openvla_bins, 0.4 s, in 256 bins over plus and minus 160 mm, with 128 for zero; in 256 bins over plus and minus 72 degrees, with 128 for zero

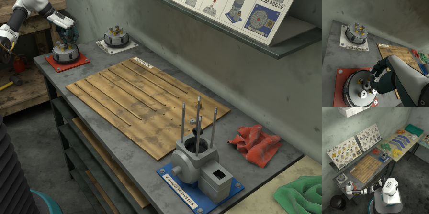R -409 -296 1450, -1 79 61, 100 0 1, 16, tips 13 31 124, 24 63 125, 5 61 124, -10 43 56, -22 42 51. Base. Camera 759, 0 -79 -61

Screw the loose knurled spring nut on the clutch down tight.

128 128 128 128 65 80 47 129 128 128 128 128 128 129 128 129 128 126 133 128 126 133 128 128 128
